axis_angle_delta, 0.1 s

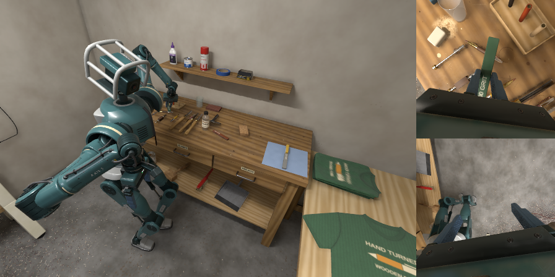R 268 -398 260, 0 0 -100, 0 -100 0, 110. L 49 564 98, -31 28 -91, 88 43 -17, 24. Base. Camera 548 -807 836, -9 80 -59, 99 15 5

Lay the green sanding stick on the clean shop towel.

right position: 0.1 -0.1 -0.1; rotation: 0.76 0.65 0.05 0.1
left position: 0.1 -0.1 0.1; rotation: 0.54 0.84 0.03 0.1; gripper: 0.0
base: 3.6 -2.2 2.3
